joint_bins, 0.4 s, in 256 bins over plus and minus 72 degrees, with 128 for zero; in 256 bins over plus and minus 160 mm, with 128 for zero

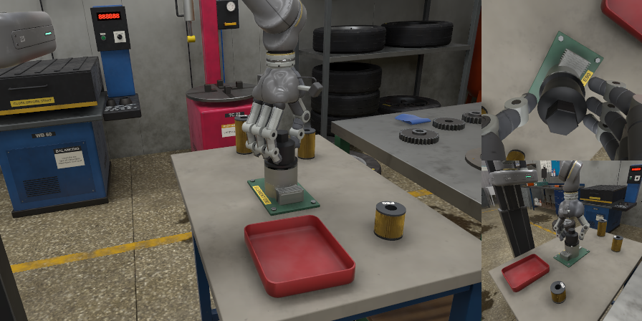R joints -40 65 -42 96 47 51 99, 617 88 125, 0 1 -100, -82 -57 -1, 70, tips 0 -48 176, 30 45 178, 0 45 178, -30 45 178. Torso joints 910. Camera 438 -731 429, 10 92 -38, 99 -12 -5

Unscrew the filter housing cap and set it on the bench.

118 137 113 128 140 142 197 117 128 128 128 128 128 128 128 128 128 128 128 128 128
